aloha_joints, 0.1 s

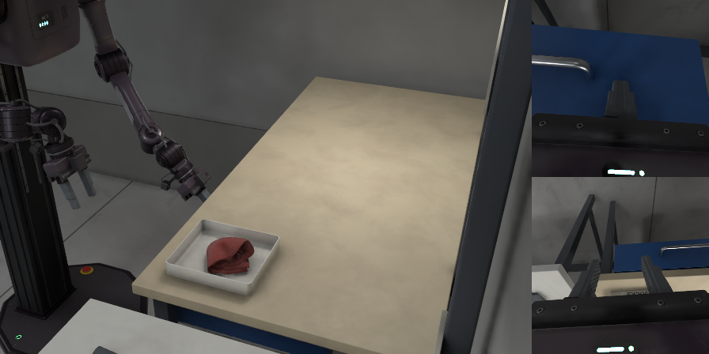R joints -32 21 3 129 -49 -71 62, 325 -229 924, 32 -2 -95, 0 100 -3, 56. L joints 3 10 -39 61 18 -22 29, 508 127 724, 68 -1 -73, 1 100 0, 0. Torso joints 873. Base. Camera 1221 -1265 1737, -32 80 -50, 93 37 0
[0.059, 0.172, -0.676, 1.066, 0.322, -0.390, 0.505, 0.00, -0.563, 0.370, 0.050, 2.256, -0.854, -1.240, 1.076, 0.50, 0.873, 0.000, 0.000, 0.000]

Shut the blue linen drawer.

[0.075, 0.166, -0.674, 1.047, 0.324, -0.376, 0.506, 0.00, -0.556, 0.361, 0.053, 2.253, -0.862, -1.245, 1.074, 0.50, 0.873, 0.000, 0.000, 0.000]
